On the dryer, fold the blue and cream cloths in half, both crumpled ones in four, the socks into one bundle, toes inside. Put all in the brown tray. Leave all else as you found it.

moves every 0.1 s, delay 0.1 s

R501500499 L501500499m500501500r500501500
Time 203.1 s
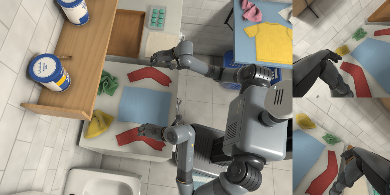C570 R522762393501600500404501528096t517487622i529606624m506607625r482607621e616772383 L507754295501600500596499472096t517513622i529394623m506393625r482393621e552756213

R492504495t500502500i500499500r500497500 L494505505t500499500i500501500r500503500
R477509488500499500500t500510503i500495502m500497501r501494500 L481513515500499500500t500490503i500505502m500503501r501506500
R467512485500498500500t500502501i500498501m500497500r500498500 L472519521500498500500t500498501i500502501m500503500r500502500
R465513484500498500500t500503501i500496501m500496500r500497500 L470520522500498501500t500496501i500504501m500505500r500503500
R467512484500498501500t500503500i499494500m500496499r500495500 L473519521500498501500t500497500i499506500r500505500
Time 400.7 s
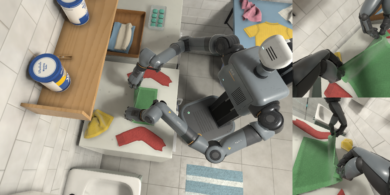C570 R487782370500600500432500427000t520542622i525559626m506555624r487550621e563774440 L481782326492600502595509469000t517456621i524443624m506443623r487447621e582753270

R515505498 L517505498502500506500e518512482
R514506498 L517505498502500506500
R515506498 L517506497502500506500
R515507498 L517508497502500506500
R515508498 L517509498502501507500
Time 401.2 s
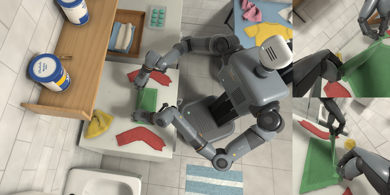C570 R495785369500600500432500427000t520542622i525559626m506555624r487550621e568777442 L490784324480598506593521470000t517456621i524443624m506443623r487447621e593761261

R516511498 L518511497502501507500
R516513498 L518513497502500507500
R515514498 L518515498503500507500
R515514498 L517515498503500507500
R513514498 L516515498502500507500
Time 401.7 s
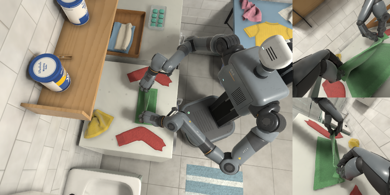C570 R503791368500600500432500427000t520542622i525559626m506555624r487550621e575780444 L499790323466594511589535471000t517456621i524443624m506443623r487447621e606770257

R511512498 L513513498502500507500
R510512499500498500500 L511512499502501506500
R509510499500497500500 L509511499501501504500
R508509499500496500500 L509510499501500503500
R507509499500496500500 L508509499501500504500
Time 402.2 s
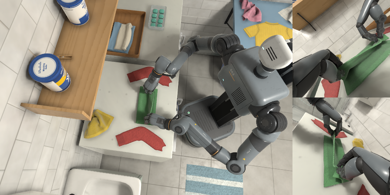C570 R509796367500600500434500425000t520542622i525559626m506555624r487550621e581782446 L504796322457589514585545472000t517456621i524443624m506443623r487447621e618778257

R506509500500496499500 L507509499501500504500
R505508500500496500500 L507508499501500503500
R504508500500496500500 L505508500502500503500
R503507500500496500500 L504507500502500504500
R501505500
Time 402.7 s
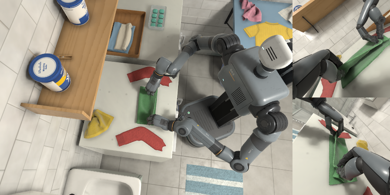C570 R512800367500600500440500420000t520542622i525559626m506555624r487550621e584782447 L508800322451585516581552474000t517456621i524443624m506443623r487447621e626783259

hold
L500501500
L500502500
hold
L498500499
L496500499
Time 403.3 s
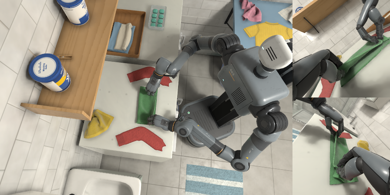C570 R512801367500600500441500419000t520542622i525559626m506555624r487550621e584782448 L508800322449585517581553474000t517456621i524443624m506443623r487447621e628785260

L496500499
L497500499t504477489
Rt499519492i499484494m500494497r500502500 L498499499t503484493i499513495m500505499r500499500
Rt498505498i499492497m500499499r499506500 Lt501498499i500504498m500501500r500495500
Rt497492501i500500499m500505500r499507500 L500500500499500499500t500509502i500499500m500498501r499493500
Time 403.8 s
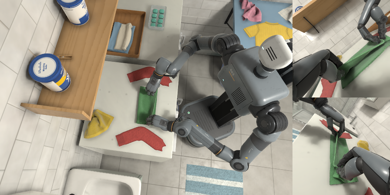C570 R512801367500600500441500419000t520542622i525559626m506555624r487551621e584782447 L506800322450585517581553474000t517456621i524442625m506443623r487447621e626784260

R501501501t496493501i500499499m500503500r499506500 L501500500t500510502i500498500m500497501
R501500501t496488501i500505499m500508500r499508500 L501500500500500499500t500513502i500496500m500495500r500495500
Rt498494501i500503500m500503500r500505500 L501500500500500499500t500507501m500497500
R500500501t500493500i501507500m500507500r499508500 Lt500505500i500496500m500496500r500496500
R500500501t501498500i500503500m500502500r500503500 L500500500500500499500
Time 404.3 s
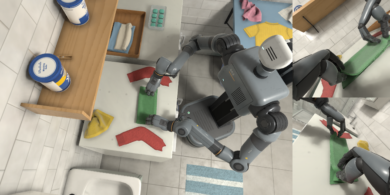C570 R512801367500600500441500419015t516531624i525562624m506563624r486561621e584782448 L506799321451586516581552474014t517469624i525439624m506439624r486439621e625783259

R500499501t501494500i501506500m500506500r499507500 L500500500t500503500i500496500m500496500r500495500
R500499501t500498500i500502500m500502500r500502500 L501500500499500499500
R500499501t500493500i501506500m500506500r499506500 L504500499r500498500
R500499501t500498500i500502500m500502500r500502500 L507499498
R500496501t500495500i500505500m500505500r500505500 L511498497e508496493
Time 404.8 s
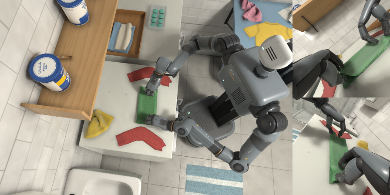C570 R512800368500600500441500419026t517526623i525568624m506568624r486568621e584782448 L507799321452587515582550473021t517472624i525434624m506434624r486434621e625782258

R500493500t500498500i500502500m500502500r500502500 L514498497
R499490500t500496500i500504500m500504500r500504500 L517498496
R498488501m500502500r500502500 L518498495
R497488501t500497500i500503500m500503500r500503500 L517497495
R497490501500499500500 L515496496500501499500t500501500i500499500m500499500r500499500
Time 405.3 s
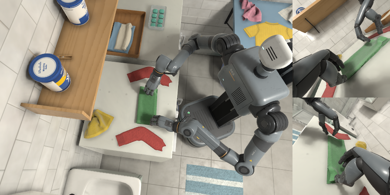C570 R511795368500600500441500419037t517520623i526573624m506574624r485574621e582780448 L515797319452586515582550473022t517472624i525434624m506434624r486434621e632781255

R497494501500496500500m500501500r500501500 L512495494499504497500
R496497501500493500500 L509494492497507495500t500502500i500499500m500499500
R496498501500491500500e492498498 L507490490496509493500t500501500r500499500
R495498501500490500500 L506488487496510493500t500501500i500499500m500499500r500499500
R495498501500491500500 L504486483496510493500t500501500
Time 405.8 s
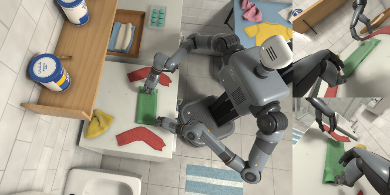C570 R509791369500600500449500414040t517519623i526575625m506575624r485575621e578779448 L521794315459590516582544464024t517474624i525433624m506433624r486433621e632771245

R495498501500491500500 L503484480496510493500t500502500i500498500m500498500r500499500
R495499501500491500500 L503482478497509493500r500499500
R494499501500491500500 L501480475497509493500r500498500
R493499501500491500500 L500479473496509493500
R493500501500491500500 L499477471496509493500t500501500i500499500m500499500
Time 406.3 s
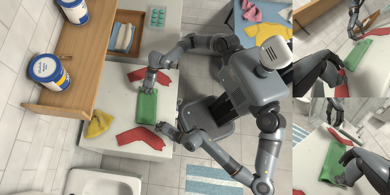C570 R507790369500600500465500407040t517519623i526575625m506575624r485575621e574777448 L524785305474595515579530446028t517475624i526431624m506431624r485431621e629743232

R493500501500491500500 L498477471496509492500
R493500501500492500500 L498477473497508493500
R495500500500495500500 L499486484499505496500
L500496495500502498500
hold
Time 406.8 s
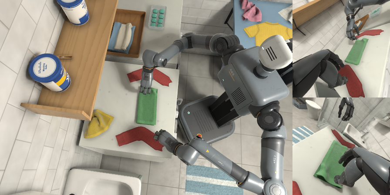C570 R503790370500600500479500402040t517519623i526575625m506575624r485575621e569774446 L523774291486598512572519433029t517476624i526430624m506430624r485430621e628726230

hold
hold
hold
R500506500500499500500
R500511500t500501500r500499500
R501513499499498500500i500499500m500499500
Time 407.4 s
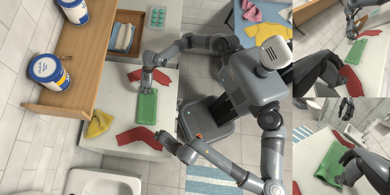C570 R503790370500600500479500402040t517519623i526575625m506575624r485575621e569774446 L523773291487598512572518433029t517476624i526430624m506430624r485430621e627726230

R501513499i500501500m500501500
R500513500499498500500t500504500i500498500m500499500
R500512500t500500501i500501500m500501500
R500512499499499501500t500504500i500498500m500499500
R500512499499499501500t500499500i500501500m500500501r500499500
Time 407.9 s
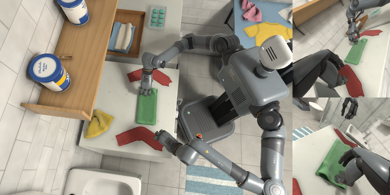C570 R503797369500600499482499402037t517521624i526574625m506575624r485575621e571776446 L523774291487598512572518433029t517476624i526430624m506430624r485430621e627726230

R500512500499498500500i500499500m500498500
R501513500i500499500
R501513499500499500500
R500512499500498500500
R500507500
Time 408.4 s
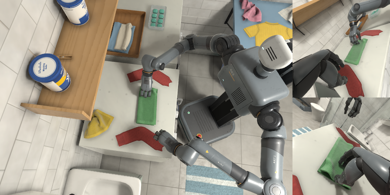C570 R503803369500600497485497401037t517520624i526573624m506573625r485574621e573778446 L523774291487598512572518433029t517476624i526430624m506430624r485430621e627726230

hold
hold
hold
R500504500t500501500r500496500
R499505500t501512498i500494499m500497499r501494500
R499505500499500500500t502523494i499488497m500494498
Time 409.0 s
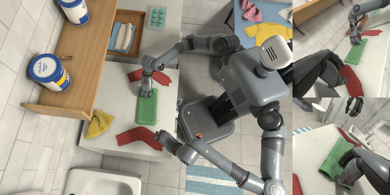C570 R503804369500600497486497401036t517520624i526573624m506573624r485573621e573778445 L524773291487598512572518433029t517476624i526430624m506430624r485430621e627726230

Rt503531490i499483496m500491498
R500504501i499486496m500492498r500497500
R500503501499500500500t502514495i499490498m500493499r500496500
Rt501512495i499489497m500494499r500496500
Rt501513495i499488497m500494499r500496500
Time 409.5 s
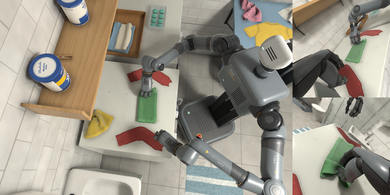C570 R503805368499600496487496401005t518542619i525563622m506565622r486566621e574778445 L524774291487598512572518433029t517476624i526430624m506430624r485430621e627726230

Rt502515494i499487496m500493499r500496500
R500503501499500500500r500496500
Rt502516493i499486495m500493498
Rt502517493i499485496m500493498r500497500 L500501500
R500503501m500493498
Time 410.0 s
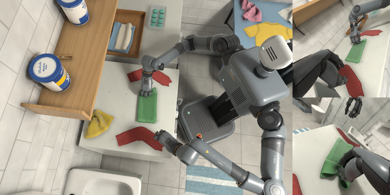C570 R503805368499600494487494401003t518543619i525562623m506562623r486560621e574779446 L524773291487598512572518433029t517476624i526430624m506430624r485430621e627726230

R500503501500501500500i499484495m500492498r500498500
Rt502519491i499483494m500492497r500497500
R500504501500500500500m500491497
Rt502520491
hold
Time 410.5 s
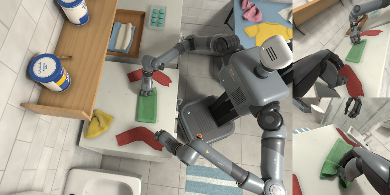C570 R503804368499600493486493401002t518542620i525561624m506560624r487557621e575779446 L524773291487598512572518433029t517476624i526430624m506430624r485430621e627726230

Ri499483494r500498500
Rt502521490m500491496
Ri499482493
R500504501
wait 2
R500498500
R500492499
R499488497
R499486496
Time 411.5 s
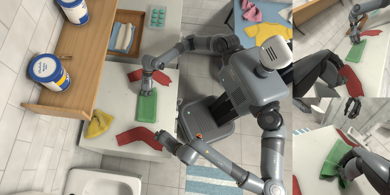C570 R503803368499600493486493401001t518543621i525561625m506560624r487555621e574778446 L524774291487598512572518433029t517476624i526430624m506430624r485430621e627726230

R500486495
R500486494
R499486493502500499500
R499486492504500499500
R499485490505500499500
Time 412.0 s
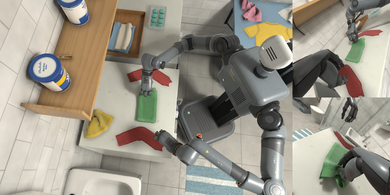C570 R503795365499600495486495401001t518543621i525561625m506560624r487555621e570776444 L524773291487598512572518433029t517476624i526430624m506430624r485430621e627726230

R500485488505500499500
R499485486505500499500
R499487486505500499500
R499491486505500499500
R499495486505500500500r500499500
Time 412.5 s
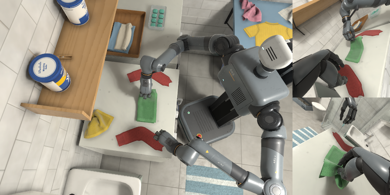C570 R502786359501600505486505401001t518543621i525561625m506559624r487555621e560771440 L524773291487598512572518433029t517476624i526430624m506430624r485430621e627726230

R499498485505500500500
R499500485505500499500m500491496
R499501485505500499500
R498501485505500499500i499482493
R498501484505500499500t502522489
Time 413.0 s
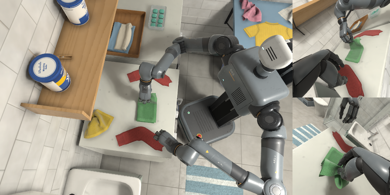C570 R502785352502599514486515402001t518542621i525560624m506559624r487554621e553768433 L524773291487598512572518433029t517476624i526430624m506430624r485430621e627726230

R499501484506500499500
R499501485506500500500
R499501486505500500500
R499502487505500499500
R499504487505500499500
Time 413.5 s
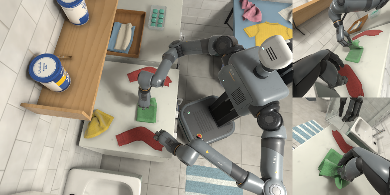C570 R501785344503597525486525404001t518542621i525560624m506559624r487554621e547765424 L524774291487598512572518433029t517476624i526430624m506430624r485430621e627726230

R499507488504500500500
R499509488504500500500
R500511488504500499500
R499513489505500499500
R499516490505500499500
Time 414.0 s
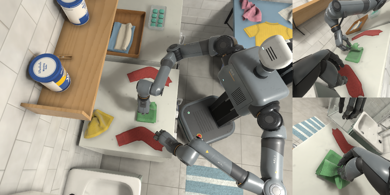C570 R500788337505594533487533407001t518542621i525560624m506558624r487554621e543763416 L524773291487598512572518433029t517476624i526430624m506430624r485430621e627726230

R499517490504500500500
R500518490504500500500
R500517491504500500500
R500511494
R500504499501500500500
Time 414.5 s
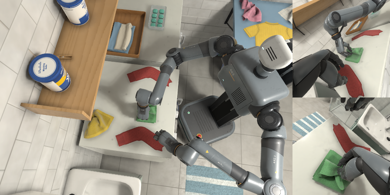C570 R500796332506591541487541410001t518542621i525560624m506558624r487554621e543763409 L524774291487598512572518433029t517476624i526430624m506430624r485430621e627726230

R500501501t503523489
hold
R500501500
Rt502521491i499484494m500492497
R500501499499500500500t501515494i499487496m500494498
Rt501513495i499488496m500495498
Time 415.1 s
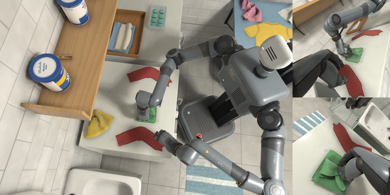C570 R500797332506591542487542410001t518542621i525560624m506558624r487554621e542763408 L524774291487598512572518433029t517476624i526430624m506430624r485430621e627726230

R500500499498500500500t500508497i499491497m500496499r500501500
R500500498t499499500i500497499m500500499r500505500
R500500499498500500500t499490502i500504500m500505500r499507499
R500500499498500501500t499492501i500502500m500502500
R500500499498500501500t499487501i501508500m500508500r499509500
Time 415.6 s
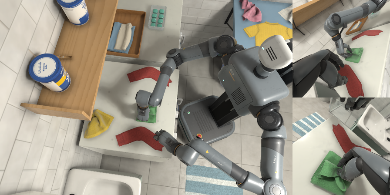C570 R500797331506592539487539409006t517538623i525559625m506560624r486558621e543763409 L524774291487598512572518433029t517476624i526430624m506430624r485430621e627726230

R500499499498500500500t500495500i500502500m500502500r500504500
R500499500498500500500t500493500i501506500m500506500r499507500
R500500500498500500500t500499500i500502500m500502500r500503500
R500500500498500500500t500494500i501507500m500507500r499507500
R500499500t500498500i500502500m500502500r500502500
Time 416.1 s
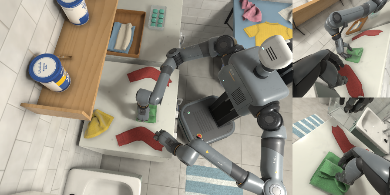C570 R500796330505593535487536408024t517526623i525567625m506567624r486567621e543764410 L524774291487598512572518433029t517476624i526430624m506430624r485430621e627726230

R500496500499500500500t500494500i501506500m500506500r499506500
R500493500t500498500i500502500m500502500r500502500
R500490500t500494500i501506500m500506500r499506500
R500488500t500498500i500502500m500502500r500502500
R500488500t500494500i500505500m500505500r500505500
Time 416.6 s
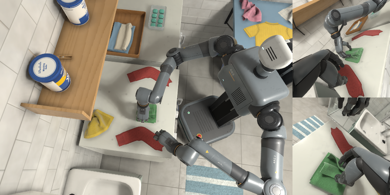C570 R499793330505594534487534407035t517521623i526573625m506573624r485573621e543763410 L524774291487598512572518433029t517476624i526430624m506430624r485430621e627726230

R501488501499500500500t500498500i500501500m500502500r500502500
R501489503494500501500t500495500i500504500m500505500r500504500
R501491505488500502500t500498500i500502500m500502500r500502500
R501493508485500502500t500495500i500504500m500504500r500504500
R501493511485500502500t500498500i500502500m500501500r500502500
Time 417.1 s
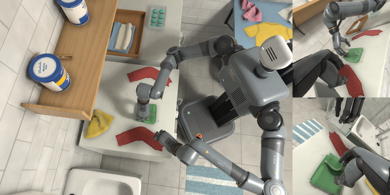C570 R500787331504597525486526404047t516516623i526578625m506579624r485579621e544764414 L524774291487598512572518433029t517476624i526430624m506430624r485430621e627726230

R502493513485500502500t500496500i500504500m500504500r500504500
R502494513486500502500
R501497509491500502500
hold
hold
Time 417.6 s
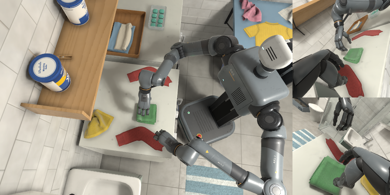C570 R500783336500600500486500401055t516511624i527582625m506583624r484583621e551770425 L524773291487598512572518433029t517476624i526430624m506430624r485430621e627726230

hold
hold
R501506508496499500500t500501500i500498500m500498500r500498500
R501511515492499501500t501506500i500497500m500499500r500496500
R502514518491499501500t500503500i500498500m500498500r500498500
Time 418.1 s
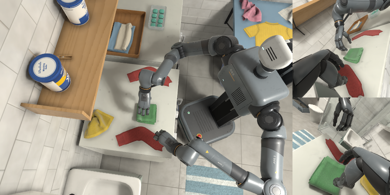C570 R500784337500600498486498401055t516511623i527582625m506583624r484583621e552771426 L524774291487598512572518433029t517476624i526430624m506430624r485430621e627726230

R501513517491499501500t501505500i500498500r500496500
R501513514491499501500t501514498i499492499m500495499
R501513513491499501500t500504500i500495500m500495500r500495500
R501513511491500501500m500495500
R500512509491500501500t500501500i500499500m500499500r500496500
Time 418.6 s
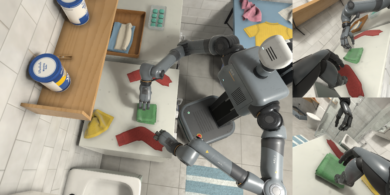C570 R501791345498598480489480403037t517523623i526575624m506578624r485577621e564778435 L524774291487598512572518433029t517476624i526430624m506430624r485430621e627726230

R500512507491499501500t501513498i499493499m500498500
R500511505492499501500t500499500i500499500m500500501
R500511502495499501500t500506499i500495500m500496500
R501511501t499493501i500502500m500497500
R500510500i500501500m500498500
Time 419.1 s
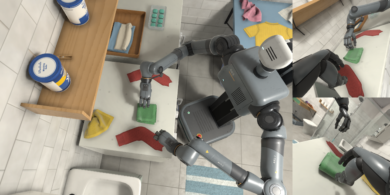C570 R501796347497594466490466406032t517525623i526572624m506575625r485573621e571782437 L524774291487598512572518433029t517476624i526430624m506430624r485430621e627726230

R500510499
R500510499
R500510498
R500509497
R500508497
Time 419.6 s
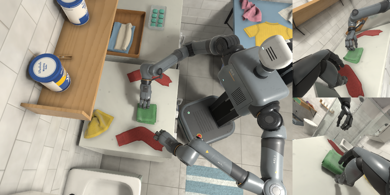C570 R501801347497594466491466406035t517521623i526572624m506573625r485573621e572783437 L524774291487598512572518433029t517476624i526430624m506430624r485430621e627726230

R500505498
R500503499
hold
hold
R500502498506500499500
R500503496511500499500
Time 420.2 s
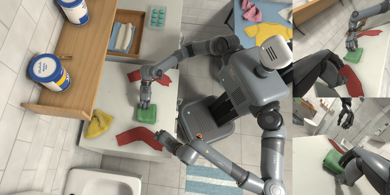C570 R501803346496594466491466406035t517521623i526572624m506573625r485573621e573784436 L524773291487598512572518433029t517476624i526430624m506430624r485430621e627726230

R499503496508500499500t501499501
Rt500501500i500499500m500498500r500498500
R500502501499500500500t500504500r501494500
R500502502498500501500t501511498i500495499m500497499
R500502501497500501500t502518495i499490498m500494498r500495500
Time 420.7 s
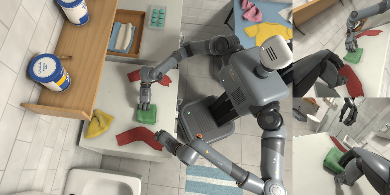C570 R501804345498597476490475404034t517522624i526572624m506572625r485571621e569782435 L524774291487598512572518433029t517476624i526430624m506430624r485430621e627726230

R500501501496500500500t502518495i499489498m500494498r500497500
R500501501496501500500t502522492i499487496m500492498r500497500
R500502501496501501500t501517494i499489497m500493499r500497500
R500502501494500501500t501513495i499489497m500493499r500497500
R500501502493500501500r500497500
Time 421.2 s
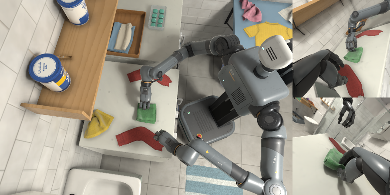C570 R501804345496595469490469406007t518541619i525563623m506565623r486565621e572783436 L524774291487598512572518433029t517476624i526430624m506430624r485430621e627726230

R500502502492500501500t501511496i499489497m500494498r500497500
R500501502491500501500t501510496i499489497r500497500
R500501503490500501500t501510497r500497500
R500502503488500501500t501512495i499487496m500493498
R500502503485500501500t502516494i499485495m500492498r500498500
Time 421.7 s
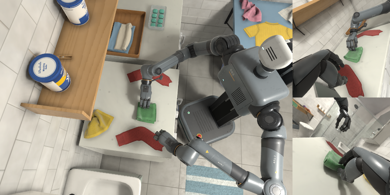C570 R501803346495589454491454412006t518542619i525563624m506564623r486561621e577786436 L524774291487598512572518433029t517476624i526430624m506430624r485430621e627726230

R500502504484500502500
R500502503489500501500t502515494r500498500
Rt502513495i499486495m500492497r500498500
Rt501509496i499487496
Rt501512496i499486496
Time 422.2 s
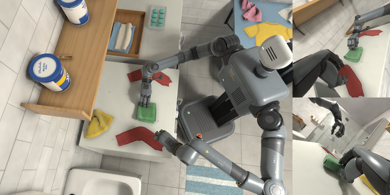C570 R501803347493577437492436423004t518543620i525563624m506564625r486558621e582790434 L524773291487598512572518433029t517476624i526430624m506430624r485430621e627726230

Rt502517493i499483494m500490496r500499500
Rt502518492i499483494
Rt503519491i499482493m500489496r500498500
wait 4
R500496499
R500491498
R500487498i498481493
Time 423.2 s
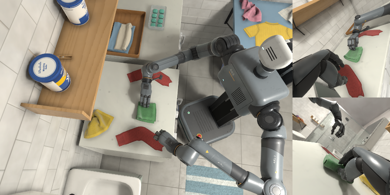C570 R501802346493577437492436423004t518543620i525563625m506563625r487556621e582790434 L524774291487598512572518433029t517476624i526430624m506430624r485430621e627726230

R500486499
R500485500
R500484500t503520491m500489495r500499500
R500481501499503500500
R500479502499506500500
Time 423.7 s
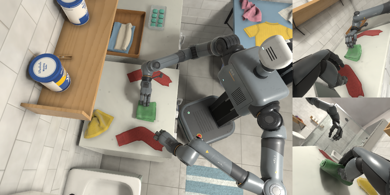C570 R501794346493577437492437423004t518543620i525562625m506563625r487556621e580788435 L524774291487598512572518433029t517476624i526430624m506430624r485430621e627726230

R500476504499508500500e506500503
R499474506500508501500
R498473508500508501500
R497474509500507500500
R497475511499507500500
